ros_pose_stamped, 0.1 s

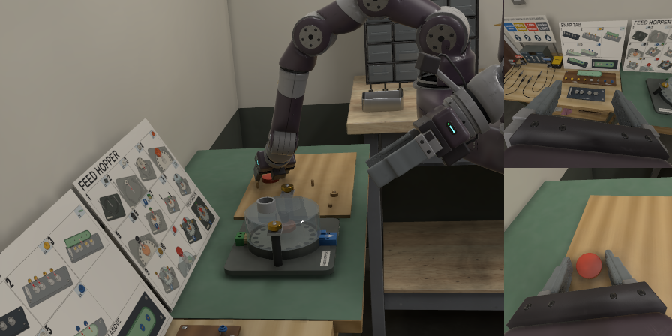R 400 -536 29, 4 -77 -63, -100 -5 -1, 61. L 400 349 339, 85 -14 -50, -29 -93 -23, 94. Base. Camera 699 1215 678, -13 -93 -33, -98 18 -10
right_pose: {position: {x: 0.3998, y: -0.5362, z: 0.0285}, orientation: {x: 0.652, y: -0.626, z: 0.313, w: 0.293}}
right_gripper: {position: 0.0612}
left_pose: {position: {x: 0.3997, y: 0.3485, z: 0.3386}, orientation: {x: -0.845, y: 0.187, z: -0.500, w: 0.025}}
left_gripper: {position: 0.0940}
base: {forward: 0.0000, left: 0.0000, turn_left: 0.000}

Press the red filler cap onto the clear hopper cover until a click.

right_pose: {position: {x: 0.3997, y: -0.5367, z: 0.0284}, orientation: {x: 0.652, y: -0.626, z: 0.312, w: 0.293}}
right_gripper: {position: 0.0212}
left_pose: {position: {x: 0.3999, y: 0.3485, z: 0.3385}, orientation: {x: -0.845, y: 0.187, z: -0.500, w: 0.025}}
base: {forward: 0.0001, left: 0.0002, turn_left: 0.000}
